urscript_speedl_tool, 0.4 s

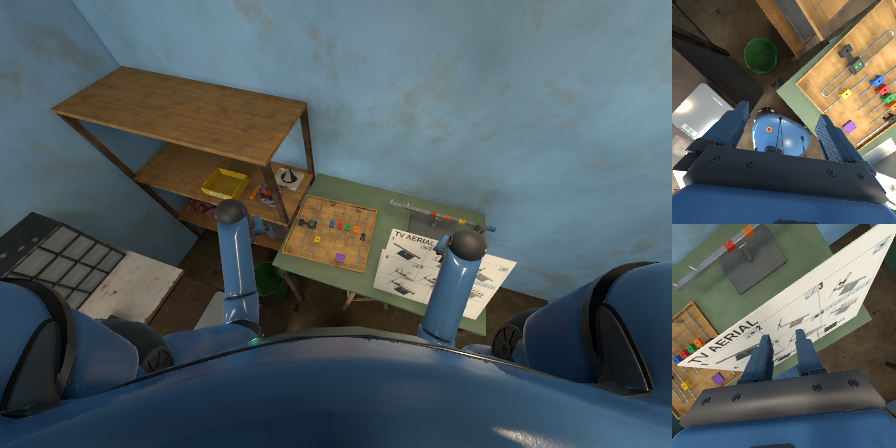R 358 676 287, 26 92 29, 75 0 -66, 33. L -285 717 372, -3 98 17, 94 -3 35, 94. Base. Camera 975, 0 86 51, 100 0 0

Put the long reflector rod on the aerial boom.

speedl(in_tool([0.000, 0.000, 0.000, 0.00, 0.00, 0.00]), a=5) # right
rq_move(165) # right
speedl(in_tool([0.000, 0.000, 0.000, 0.00, 0.00, 0.00]), a=5) # left
rq_move(0) # left
set_base([0.085, 0.022, 0.587])
